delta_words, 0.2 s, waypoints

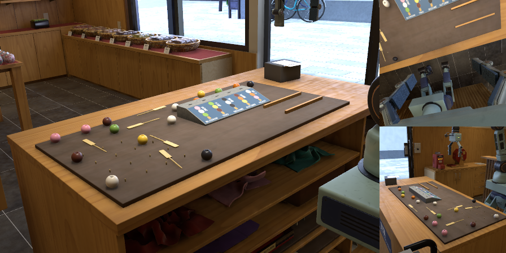R 287 143 1143, 0 100 0, 78 0 63, 138. Base. Camera 468, -2 35 94, 100 5 0

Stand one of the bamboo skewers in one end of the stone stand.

R right 0 B512534500
